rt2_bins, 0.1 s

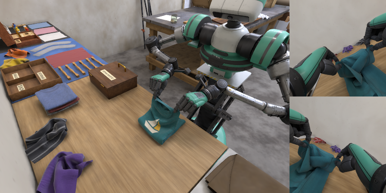R 524 -72 125, 58 25 -78, 79 4 61, 0, tips 14 43 121, 16 58 125, 7 45 63, -10 43 56, -22 42 51. L 526 66 126, 59 -27 -76, -78 5 -62, 0, tips 17 -43 122, 16 -57 125, 7 -45 63, -10 -43 56, -22 -42 51. Base. Camera 988 370 641, -51 -59 -63, -75 66 0

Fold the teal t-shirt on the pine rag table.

0 123 128 121 128 121 128 255 128 128 128 128 128 128 128 128 128 128 128 128 128 128 128 123 128 121 127 121 129 255 128 128 128 128 128 128 128 128 128 128 128 128 128 128 128 128 128 128
